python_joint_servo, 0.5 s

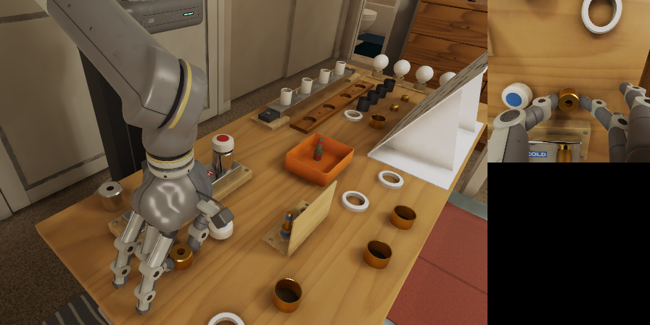R joints 59 81 61 66 -92 81 65, 661 -347 27, 0 0 -100, 3 -100 0, 34, tips 0 -30 175, 30 95 176, 0 28 178, -30 95 176. Torso joints 801. Base. Camera 955 -540 468, -53 61 -60, 73 68 4
arm.servo_j([1.027, 1.407, 1.070, 1.148, -1.602, 1.413, 1.142])
arm.gripper.move(0.034)
arm.move_thumb(0.000, -0.030, 0.175)
arm.move_index(0.030, 0.095, 0.176)
arm.move_middle(0.000, 0.028, 0.178)
arm.move_ring(-0.030, 0.095, 0.176)
torso.move(0.801)
base.move(0.000, 0.000, 0.000)

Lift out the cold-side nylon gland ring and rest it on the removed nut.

arm.servo_j([1.028, 1.398, 1.071, 1.150, -1.595, 1.418, 1.131])
arm.gripper.move(0.040)
arm.move_thumb(0.000, -0.032, 0.175)
arm.move_index(0.030, 0.114, 0.165)
arm.move_middle(0.000, 0.031, 0.178)
arm.move_ring(-0.030, 0.114, 0.165)
